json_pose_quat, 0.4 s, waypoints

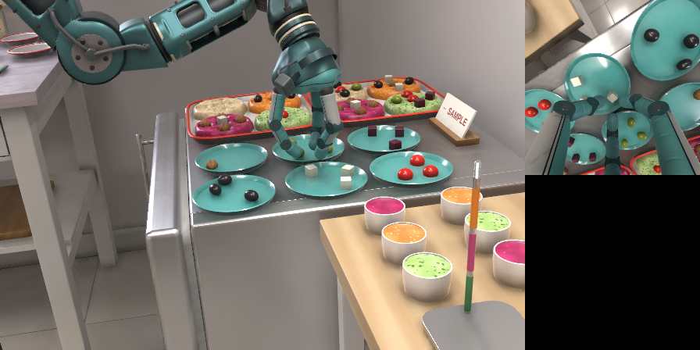R 551 91 903, 0 0 -100, -71 71 0, 25, tips 0 -21 153, 18 10 153, -18 10 152. Base. Camera 601 -752 1235, -14 90 -41, 99 11 -8
{"arm": {"position": [0.551, 0.091, 0.903], "rotation": [0.000, -0.382, 0.924, 0.000], "gripper": 0.025, "thumb": [0.000, -0.021, 0.153], "index": [0.018, 0.010, 0.153], "middle": [-0.018, 0.010, 0.152]}, "base": [0.000, 0.000, 0.000]}

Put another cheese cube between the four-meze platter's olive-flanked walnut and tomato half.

{"arm": {"position": [0.551, 0.091, 0.873], "rotation": [0.001, -0.366, 0.931, 0.000], "index": [0.018, 0.011, 0.153], "middle": [-0.017, 0.010, 0.152]}}
